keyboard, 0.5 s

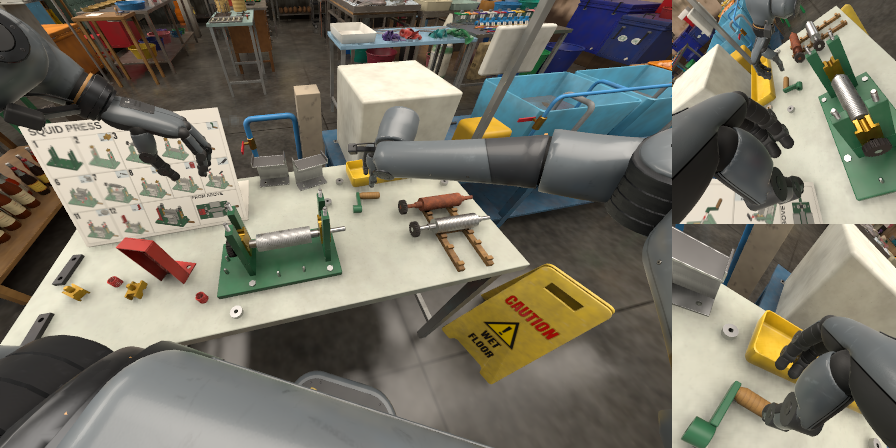R 102 419 533, 0 100 -1, -5 1 100, 40, tips 17 19 124, 26 75 125, 6 76 125, -15 76 121. L -290 269 360, 0 100 0, -90 0 -43, 32, tips 16 -22 123, 26 -71 125, 6 -71 125, -15 -71 121. Base. Head 14 50. Camera 1309, 0 77 64, 100 0 0

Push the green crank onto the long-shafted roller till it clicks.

R> d1 f16
